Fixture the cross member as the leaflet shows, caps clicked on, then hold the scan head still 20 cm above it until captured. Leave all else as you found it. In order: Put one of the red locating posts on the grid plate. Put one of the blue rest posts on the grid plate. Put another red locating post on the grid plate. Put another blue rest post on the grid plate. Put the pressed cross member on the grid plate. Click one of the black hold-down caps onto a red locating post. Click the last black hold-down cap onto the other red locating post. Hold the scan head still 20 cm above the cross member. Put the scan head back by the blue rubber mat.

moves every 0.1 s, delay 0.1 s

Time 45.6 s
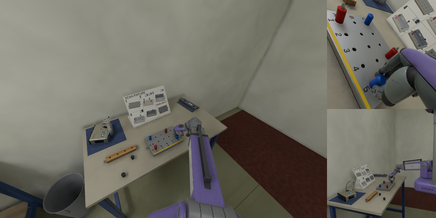C539 R528698402498600498413499550015t515532622i524563623m506561623r492529564l483531556e551643368 E484539

Rr500500501
R501499499i500501500m500501500r500500499
R501498499t500499500i500501500m500502500r500500499
R500492499t500497500i500504500m500503500
R500485500t500494500i500507500m500508500r500500503l500500502
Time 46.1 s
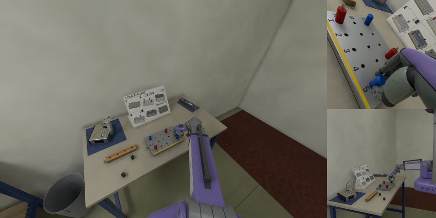C539 R528697402498600498413499550019t515530622i524565623m506563623r492529565l483531557e552643368 E484539

R500478500t500494500i500507500m500508500r499501507l500500505
R501473499i500504499r499501505l499501510
R501473499l500500506
R500478500r500501503
R500487500r500501503l500501502
